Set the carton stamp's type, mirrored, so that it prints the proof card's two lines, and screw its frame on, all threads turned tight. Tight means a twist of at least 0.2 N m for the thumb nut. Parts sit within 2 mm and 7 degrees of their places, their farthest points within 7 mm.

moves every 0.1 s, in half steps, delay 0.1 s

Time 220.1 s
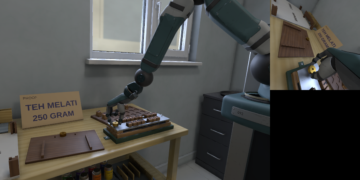C511 R483574432500600500407500537007t505530624i524561625m506545570e551444409

Rt511511497i495490497
hold
Rt504499500i498502500
Rt501496500i500505500
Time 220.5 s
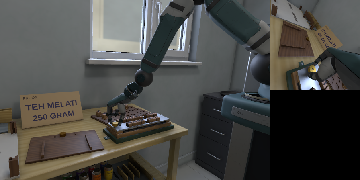C511 R483574432500600500407500537011t514528625i515564625m506545570e551445409

R500500500t500496500i501504500
Rt495498500i506502500
Rt488502500i511498500
Rt485506500i514494500
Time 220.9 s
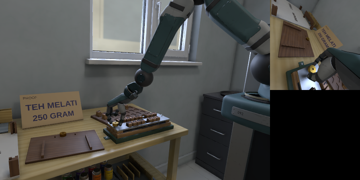C511 R483574432500600500407500537017t513524625i517568625m506545570e551445409

Rt489508499i511492499
Rt497509499i504492499
Rt505511499i497490498
Rt509512499i493488497
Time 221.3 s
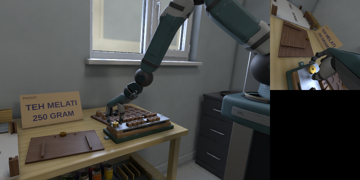C511 R483574432500600500407500537006t499531624i531561625m506545570e551445409

Rt510508500i494492498
Rt510507500
Rt510507499i495493497
Rt510507498i494493496
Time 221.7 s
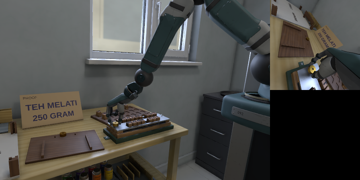C511 R483574432500600500407500537004t502533625i528559625m506545570e551444409

Rt511508497i493493496
Rt512509497i493492496
Rt512510497i494491497
Rt511511497i496490497
